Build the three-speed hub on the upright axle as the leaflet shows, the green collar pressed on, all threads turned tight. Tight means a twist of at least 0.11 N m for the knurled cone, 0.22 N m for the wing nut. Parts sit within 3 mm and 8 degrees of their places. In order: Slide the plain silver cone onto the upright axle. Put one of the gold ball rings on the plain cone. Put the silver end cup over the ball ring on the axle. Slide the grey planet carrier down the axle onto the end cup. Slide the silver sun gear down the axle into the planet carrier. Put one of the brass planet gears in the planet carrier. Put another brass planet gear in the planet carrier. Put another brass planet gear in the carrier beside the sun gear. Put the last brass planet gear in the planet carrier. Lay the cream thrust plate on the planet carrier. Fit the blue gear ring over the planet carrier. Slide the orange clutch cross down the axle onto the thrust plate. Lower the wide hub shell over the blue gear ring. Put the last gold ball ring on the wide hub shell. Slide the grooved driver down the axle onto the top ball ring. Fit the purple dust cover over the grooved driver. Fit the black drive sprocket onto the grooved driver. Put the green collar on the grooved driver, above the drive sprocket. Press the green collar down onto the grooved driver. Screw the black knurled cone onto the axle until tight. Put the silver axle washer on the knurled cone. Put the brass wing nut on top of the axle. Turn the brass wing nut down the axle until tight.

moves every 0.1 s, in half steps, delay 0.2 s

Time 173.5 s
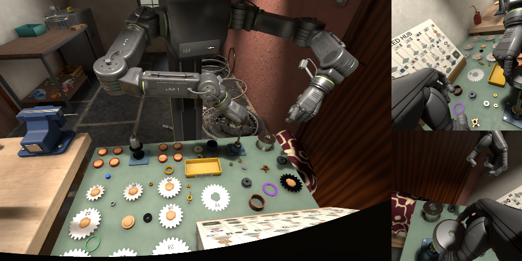C542 R544607385513594531592500460037t513504605i513570605m506538553r492536547l482535543e442561383 L578591368471594518552500586025t513486590i513435591m505463562r491466555l482467550e615547453

hold
hold
hold
hold
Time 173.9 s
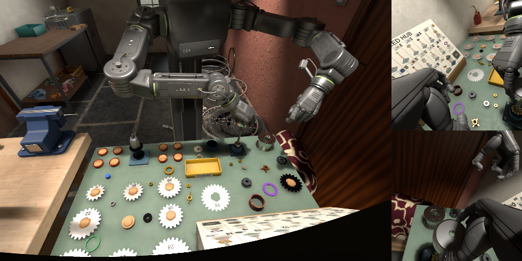C542 R548608386514594531592500460037t513504605i513570605m506538553r492536547l482535543e445562383 L577591368471594518552500586025t513486590i513435591m505463562r491466555l482467550e615547453

hold
R496498502
Rt503519499i501482498
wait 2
R495500501505500496500
R493504500509500492500
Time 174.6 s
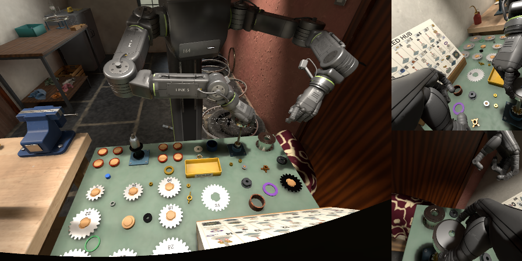C542 R547608386514594531592500460037t514504605i512570605m506538553r492536547l482535543e445562383 L577591368471594518552500586025t513486590i513435591m505463562r491466555l482467550e615547453

R494512499508500491500t500519499
R496518500
R499524502
R499524502
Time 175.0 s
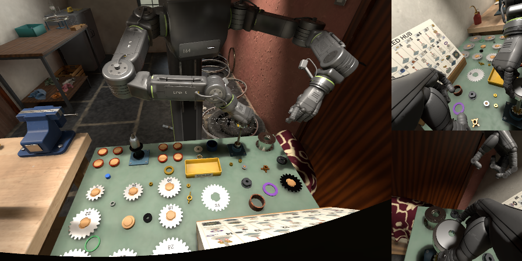C542 R547609386517592534592498460037t514504605i512570605m506538553r492536547l482535543e443564384 L577591368471594518552500586025t513486590i513435591m505463562r491466555l482467550e615547453

R498516503
hold
hold
hold
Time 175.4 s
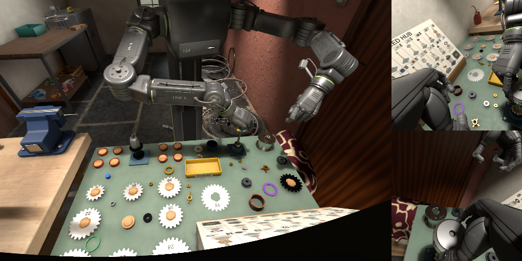C542 R547614386518592535592497460037t513504605i512570605m506538553r492536547l482535543e443566385 L577591368471594518552500586025t513486590i513435591m505463562r491466555l482467550e615547453

R499518502
R499544502
R499570502
R497586501e514536515
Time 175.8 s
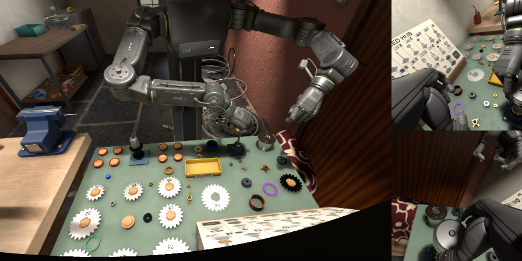C542 R547615386518592535592497460037t513504605i512570606m506538553r492536547l482535543e443566385 L577591368471594518552500586025t513486590i513435591m505463562r491466555l482467550e615547453

R497590501e516536516
R497584501e517534514
R496566502
R498542503
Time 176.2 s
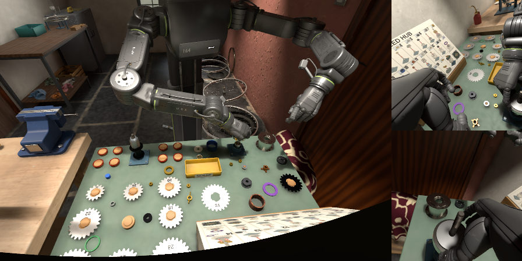C542 R547628386518592535592497460037t513504605i512570606m506538553r492536547l482535543e445572387 L577591368471594518552500586025t513486590i513435591m505463562r491466555l482467550e615547453

R498522503
hold
hold
hold
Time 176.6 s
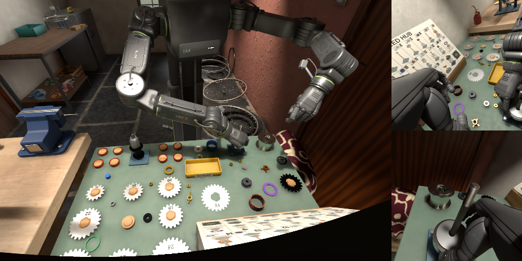C542 R547638386518592535592497460037t513504605i512570606m506538553r492536547l482535543e447577389 L577591368471594518552500586025t513486590i513435591m505463562r491466555l482467550e615547453

hold
Lt501501503i500497504
Lt502507510i499490511
Lt502516513i499482512
Lt499521509i500481507
Lt499517504
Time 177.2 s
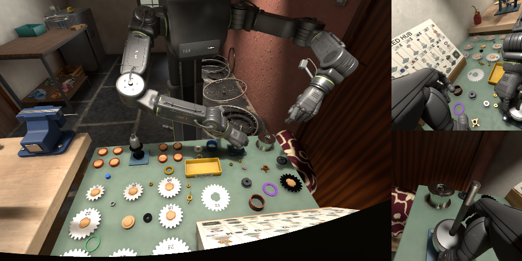C542 R547638386518592535592497460037t513504605i512570606m506538553r492536547l482535543e447577389 L577591368471594518552500586033t514490597i512427600m505463562r491466555l482467550e615547453

Lt498509500i501495500
hold
hold
Rt500514499i502486498 L504516505t500494501i500503501
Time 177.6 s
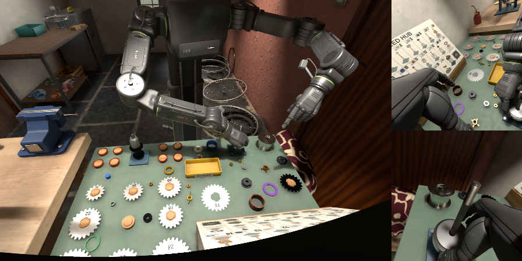C542 R547638386518592535592497460037t513504605i512570606m506538553r492536547l482535543e447577389 L577591368471594518552500586060t513510603i513411604m505463562r491466555l482467550e615547453

Rt500505500i501495500 L512538507t500488501i500508501
R497492501t500499500i500501500 L525564510500492500500t500485501i500511501
R497482498t500499500i499501500 L536582509500484500500t500488500i500512500
R496476495t500498500i499501500 L545596510498476499500t500496500i500506500e504538521
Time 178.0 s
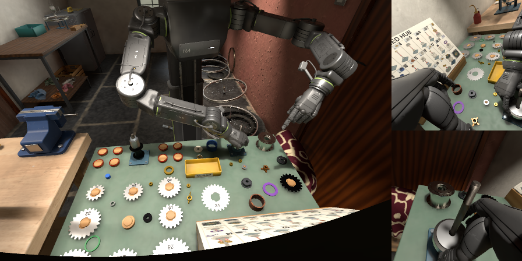C542 R547638386518592535592497460038t513504605i513571605m506538553r492536547l482535543e446577389 L579595369471594518551500586049t513502605i513417605m505463562r491466555l482467550e615550454

R492474493t499502500i500498500m499499510r500498509l501498507 L550604510498472499500t500496500i500506500e502538517
R481472489t500509500i501491500m499499508r500498508l501498506 L550608510498470499500t500495500
R467470485t500516500i502485499m500499504r500499503l500499503 L549608507500468500500t500490499i500508500m500500498r500500498l501500498
R445468480t500502500i500498500m500500503r500500503l500500503 L547606506500468500500t500501500i500502500m500500501r500501500l501500500
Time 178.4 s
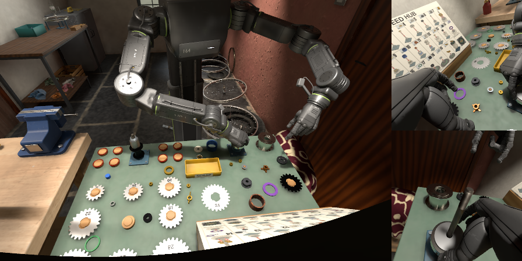C542 R546635385518592535592497460040t513502605i512572605m506537555r492535548l482534544e445575389 L586609370469594514541500591037t513494605i513426605m505463562r491466555l482467550e616555457

R427466474t500502500i500498500r500500502l500500502 L543600506498470499500t500502500m500500501
R411464469t499505499i499496500 L531584506499476497500m500500501r500500501
R405464468t500510500i500495500 L518566506499482497500
R403464467t500501500i500499500 L507538504499488497500
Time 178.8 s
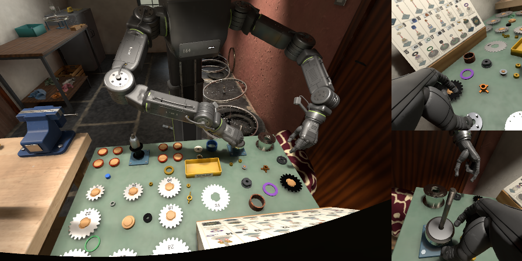C542 R538630381518592535592497460027t513511605i513564605m505536562r492534555l482533550e437571388 L594628370466594508523500597031t513490604i513431605m505463562r492466555l482467549e615563459

R403464467t501506499i501492499m500500499r500500499l500500499e425464514 L503518502
R407466469t500502500i500498500m501500500r500500501l501500500 L501504503
R413468470t500504499i500497499m501500500r499500500l501500500
R426474476t500509498i500493498m500500499r500500499l500500499
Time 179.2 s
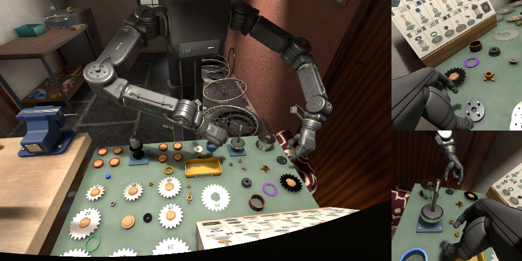C542 R522624375518592535592497460018t513517605i513559605m505536562r492534555l482533550e423566390 L597637370466594505515500599032t513491604i513430605m505463562r492466555l482467550e613568460

R444480481t500501500i500499500m499500500r500500499l499500500
R467488490t500505499i500495499m499500499
Rt499496501i499505501m500500501r500500501l500500501
Rt500497501
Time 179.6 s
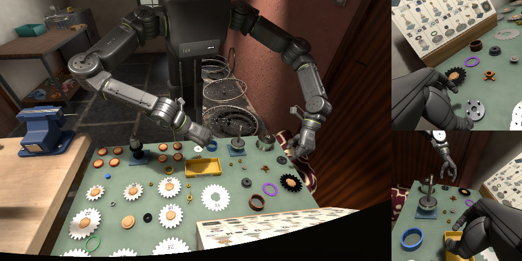C542 R508619371518592535592497460007t513525603i513552604m505536561r492534555l482533549e413562394 L597637371467594505515500599032t513491604i513430605m505463562r492466555l482467550e613568460

hold
hold
hold
L492516502
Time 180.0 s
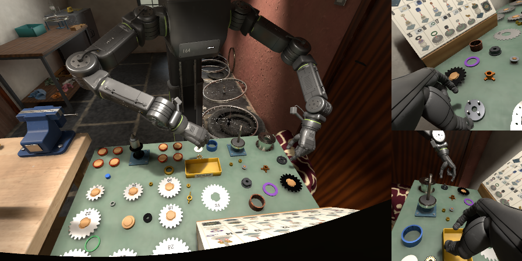C542 R507618370518592535592497460013t513521604i512557605m505536562r492534556l482533550e412561395 L597637370467594505515500599032t513491604i513430605m505463562r492466555l482467550e613568460

L485536503
L480546502
L480544502e480524484
L485538503499500502500e481520485
L487530502e482516487
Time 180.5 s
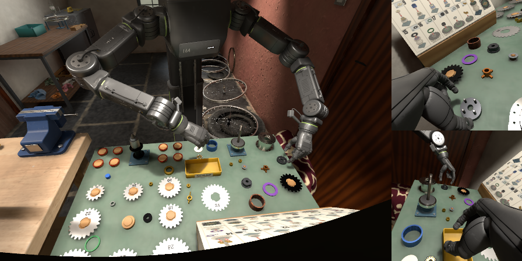C542 R507619370518592535592497460013t513521605i512557605m505536562r492534556l482533550e412561395 L595643371466594505515500599032t513491604i513430605m505463562r492466555l482467550e610571458

L492518502500500500500e488512493
hold
L498502503
Lt500497500i500503500
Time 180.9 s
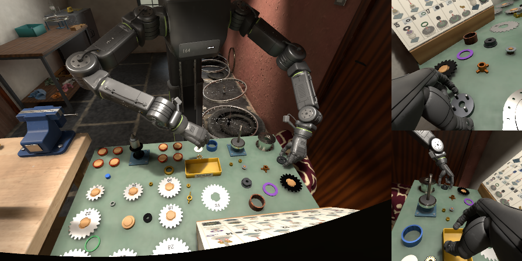C542 R507619370518592535592497460013t513521605i512557605m505536562r492534556l482533550e412561395 L593648370466594505515500599032t513491604i513430605m505463562r492466555l482467550e609573457

Lt500494500i500506500
hold
Li500505500
Li500505500
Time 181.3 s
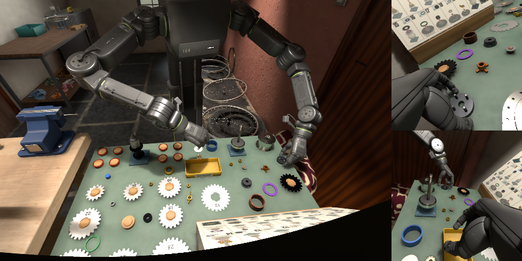C542 R506618370518592535592497460013t513521605i512557605m505536562r492534556l482533550e412561395 L593648371466594505515500599029t513490604i513433605m505463562r492466555l482467550e609573457

hold
Lt500495500i500504500
Li500505500
Lt499495500
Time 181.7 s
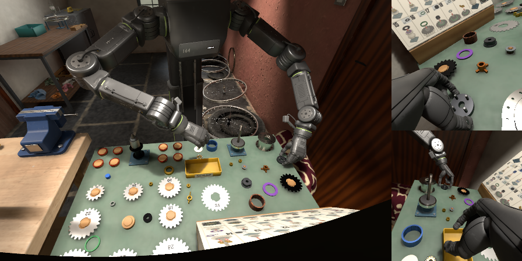C542 R506619370518592535592497460013t513521605i512557605m505536562r492534556l482533550e412561395 L593648371466594505515500599026t513489604i513437605m505463562r492466555l482467550e609573457

Lt500499500i500501500
Lt499494499i500505499m500500499r500500499l500500499
Lm500500497r500500497l500500498
Li500506499
Lm500500497l500500498
Lm500500497r500500498l500500498
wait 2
L499494502
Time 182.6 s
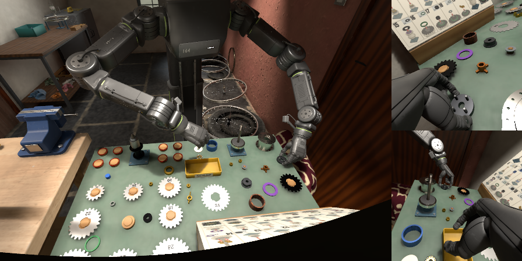C542 R506618370518592535592497460013t513521605i512557605m505536562r492534556l482533550e412561395 L593648371466594505515500599024t513488604i513438605m505463557r492466551l482467546e609573457

L498484503
L494470503t501494500m500500499r500499499l500499499
L486456508t501495500
R498498503 L469438517
L452422523i501505499m500500501l501500500
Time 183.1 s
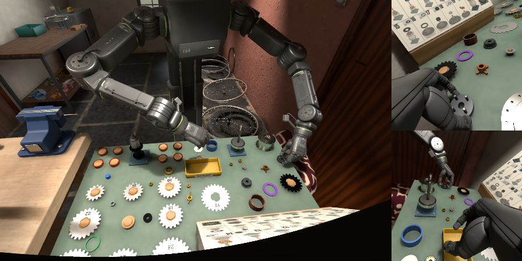C542 R507619370518592535592497460013t513521605i512557605m505536562r492534556l482533550e412561395 L592645371466594505515500599024t513487604i512439605m505463557r492466551l482466546e611571459

L436412530e537430519
L425408533
L418408533
L412412532t500494499
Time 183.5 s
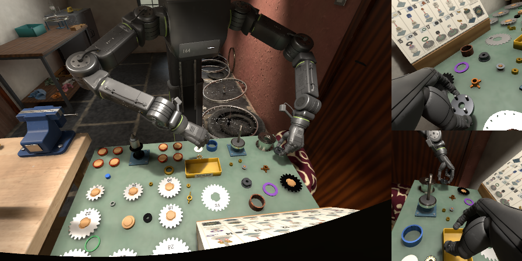C542 R506618370518592535592497460013t513521605i512557605m505536562r492534556l482533550e412561395 L584632374467594504515500599024t513487605i513439605m505463557r492465550l482466546e618559462

L406416531
L403420532502498501500m500500499
L400424530t501494500
L401432528
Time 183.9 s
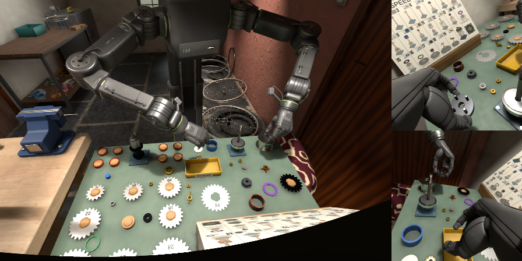C542 R506619370518592535592497460013t513521605i512557605m505536562r492534556l482533550e412561395 L571619379467594505515500599024t513487604i513439605m505463557r492465550l482466546e620552464

L413448523499500502500
L428468521
L447492516
L466510510e489508482
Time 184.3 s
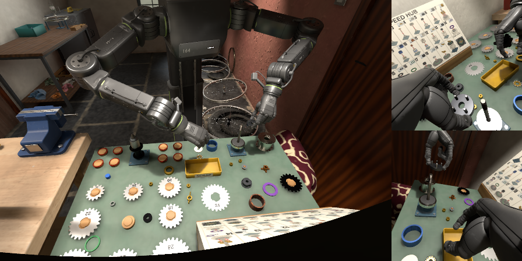C542 R506619370518592535592497460013t513521605i512557605m505536562r492534556l482533550e412561395 L553607384466594504513500599023t513487605i513439605m505463556r492465550l482466546e619550461

L483512506
hold
hold
hold
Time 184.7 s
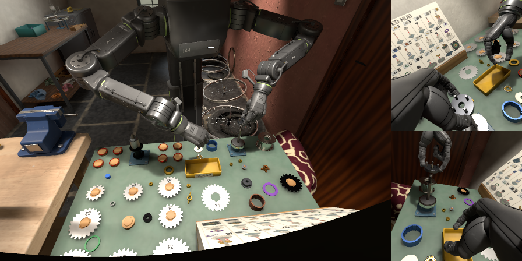C542 R506618370518592535592497460013t513521605i512557605m505536562r492534556l482533550e412561395 L547607386466594505514500599023t513487605i513439605m505463556r492465550l482466546e618551459

L501508503
L501514503
L501518503
L501518503
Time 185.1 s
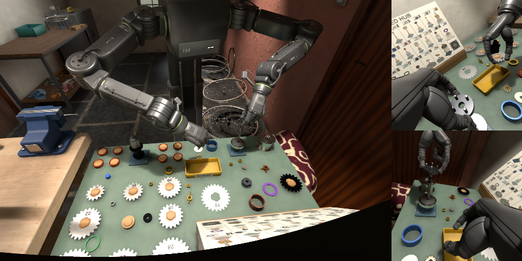C542 R506619370518592535592497460013t513521605i512557605m505536562r492534556l482533550e412561395 L547609386466594505514500599023t513487605i513439605m505463556r492465550l482466546e618551459

L501520503
L499522502
L499534502
L499548502
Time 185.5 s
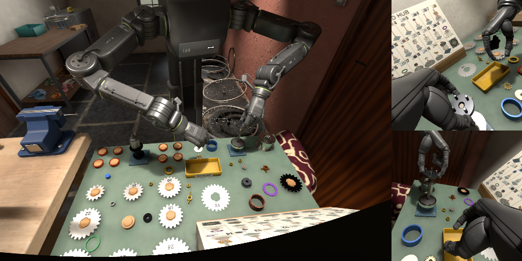C542 R506619370518592535592497460013t513521605i512557605m505536562r492534556l482533550e412561395 L547612386466594505514500599023t513487605i513439605m505463556r492465550l482466546e618553459

L501566503
L501578503
L499578502e483540493
L498572503e483536493
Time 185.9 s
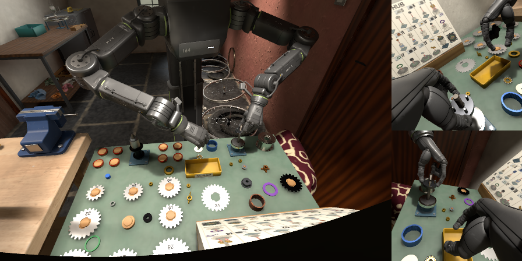C542 R506619370518592535592497460013t513521605i512557605m505536562r492534556l482533550e412561395 L547621386466594505514500599023t513487605i513439605m505463556r492465550l482466546e616557459

L498554503
L500536504
L501518503
hold
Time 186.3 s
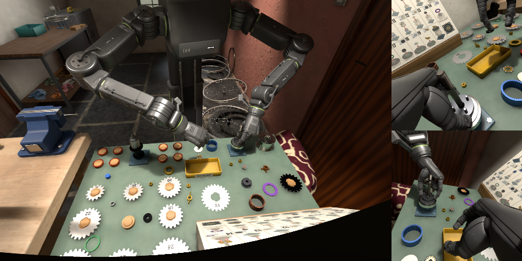C542 R506619370518592535592497460013t513521605i512557605m505536562r492534556l482533550e412561395 L547634386466594505514500599023t513487605i513438605m505463556r492465550l482466546e613565458

L499502502
hold
hold
R482502492500506500500 Lt500498500i500502500
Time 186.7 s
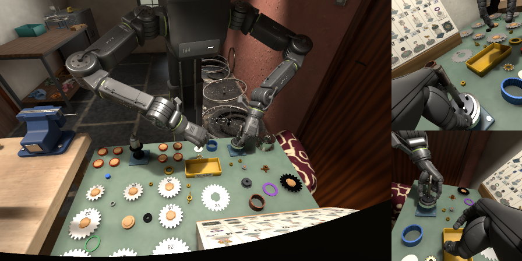C542 R506618370518592535592497460013t513521605i512557605m505536562r492534556l482533550e412561395 L547634386466594504514500599023t513487605i513439605m505463556r492465550l482466546e613565458

R461506480500514500500 Lt500499500i500499500
R433512464499524502500 L501492503t500501500
R415516451499532502500 L503482502t500501500i500498500
R400518445499536502500 L510472499t500503500i500498500
R393518441499538502500 L516470496t500496499i500502500m500500506r500501505l500501505
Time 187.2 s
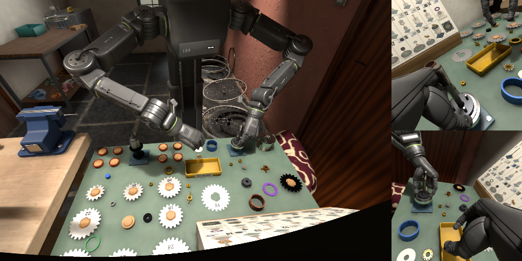C542 R499620366521592533588498452013t513521605i512557605m505536562r492534556l482533550e406560398 L547634386466594505514500599025t513488605i513437605m505463556r492465550l482466546e614565458

R391520441499540502500e459482532 L531468490t500493499i500504500
R392520440498540503500e462478529 L547464479t500489500
R392520440498540503500 L571462465t499496500i500504500
R392520440498540503500 L591460451t500497500i500504500
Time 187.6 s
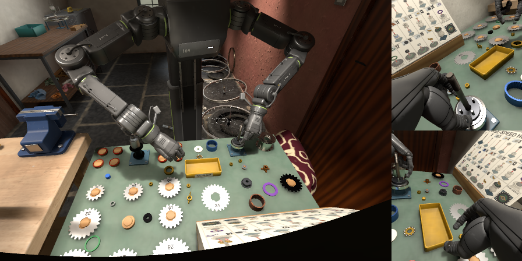C542 R481624355527592527574498433013t513521605i512557605m505536562r492534556l482533550e398557405 L551629384466594504514500599020t513484604i513439605m505464562r492466555l482467550e616559458

R392518442498540503500 L601460441t500497500
R392518442498540503500 L601462438t500496499m500500499l500500499
R391520444499540502500 L586468448t500499500m500500501
R391520441499540502500 L567474460t500499500i500502500m500500501
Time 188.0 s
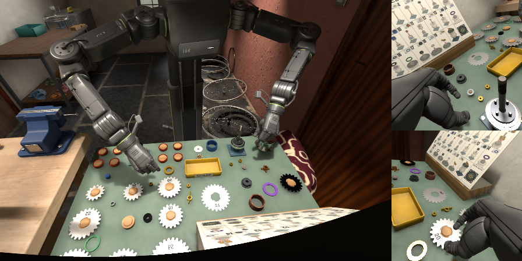C542 R464627346531593521558499419013t513521605i512557605m505536562r492534556l482533550e395555408 L564623377466594505514500599014t513480604i513443605m505463562r492466555l482467550e617552457

R390520443500540504500 L540484479t500497499i500504499m500500498r500500498l500500499
R391520444500540504500 L518492492t500499500i500501500m500500499r500500501l500501500
R398522445498538503500 Lt500496499i500503499m500500498r500500499l500500499
R406524450499534502500 Lt500501500i500499500m500500501r500500501l500500501
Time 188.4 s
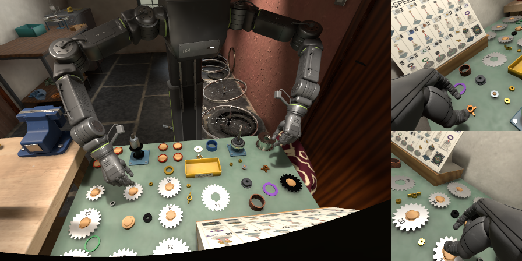C542 R443631334534593512534500406013t513521605i512557605m505536562r492534556l482533550e393555410 L577618368466594505514500599009t513476604i513446605m505463561r492466554l482467549e617552456

R426524460499528502500 Lt500497500i500503500m500500499r500500499l501500499
R449524473501522503500e517514487 Li500502500m500500498r500500498l501500498
R472514484e514506487 Lm500500497
R490506494499506502500 L501500503t499504501i499497501m500500502r500500501l500500501
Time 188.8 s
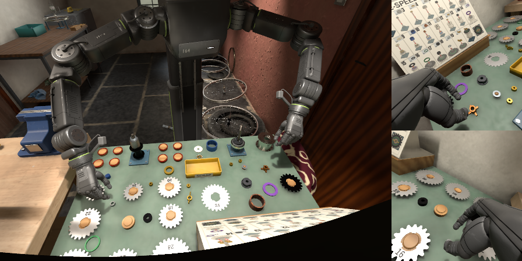C542 R428635326535594506517500401013t513521605i512557605m505536562r492534556l482533550e394558410 L577618368466594504514500599008t513475604i513446605m505464561r492466555l482467549e617552456

Lm500500502
hold
Lm500500502l500500501
hold
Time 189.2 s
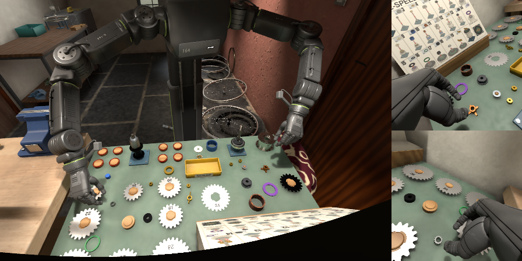C542 R425637324534594504511500401013t513521605i512557605m505536562r492534556l482533550e395559408 L577619368466594504514500599011t513477605i512444606m505464561r492467555l482467549e616551456

hold
hold
R503498502 L502498501
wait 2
L501500503
hold
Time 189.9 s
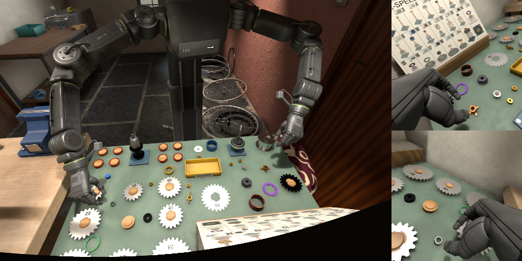C542 R425637324534594504511500401013t513521605i512557605m505536562r492534556l482533550e395559408 L577618368466594504514500599011t512478605i512444606m506464563r492466555l482467550e616551456

hold
R501496503
hold
Re500512504
R502498504e499522509
Re500528512
R501498503e502528513
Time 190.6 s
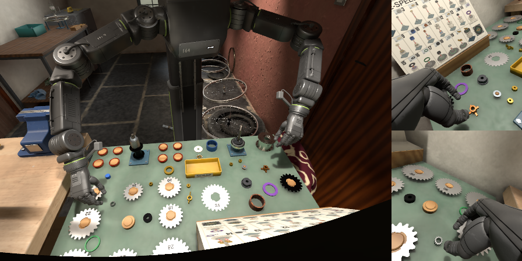C542 R425637324534594504512500401013t513521605i512557605m505536562r492534556l482533550e395559409 L577619368466594504514500599011t512478605i512444606m506464563r492466555l482467550e616552456

Re503528511
hold
hold
hold
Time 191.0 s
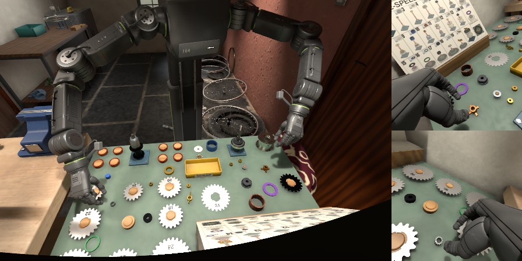C542 R425637324534594504512500401013t513521605i512557605m505536562r492534556l482533550e395564411 L577619368466594504514500599011t512478605i512444606m506464563r492466555l482467550e616552456

hold
R505510503
R511522504
R518536506
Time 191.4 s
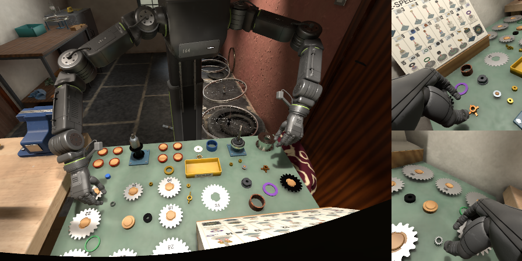C542 R425637324534594504511500401013t513521605i512557605m505536562r492534556l482533550e395565411 L577619368466594504514500599011t512478605i512444606m506464563r492466555l482467550e616552456

R520542505
R518538506
R514532504
R509520505
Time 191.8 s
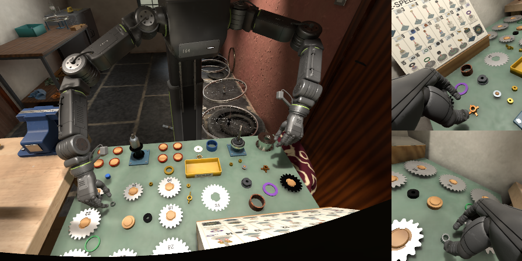C542 R428643324534594504512500401013t513521605i512557605m505536562r492534556l482533550e397568411 L577619368466594504514500599011t512478605i512444606m506464563r492466555l482467550e616552456

hold
hold
hold
R501502503
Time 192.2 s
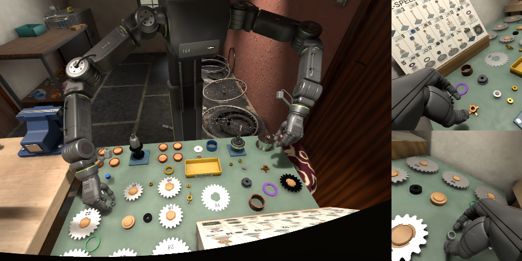C542 R429647324534594504511500401013t513521605i512557605m505536562r492534556l482533550e399571410 L577619368466594504514500599011t512478605i512444606m506464563r492466555l482467550e616552456

R501506503t500504500i500498500
R501506503t500506500i500496500
hold
Rt500505500i501496500
Rt499505500i500496500
